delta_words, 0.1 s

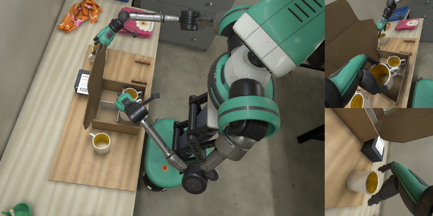R -132 1114 891, -46 87 18, -37 0 -93, 96, tips 15 -9 124, 24 101 126, 7 103 126, -10 40 66, -21 39 59. L 48 1013 500, 19 97 17, 66 1 -75, 72, tips 15 -5 125, 23 -94 128, 6 -91 125, -10 -43 56, -22 -41 51. Base. Camera 1242, 17 88 44, 98 -19 0

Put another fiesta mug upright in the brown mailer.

R right 0t500497499i500506498m500503500r500500500l500500500 L right 6 down 27 near 1 tipaway 1 ccw 2 close 15t503452488i498516501m500524496r500501500l501500501 B500500500
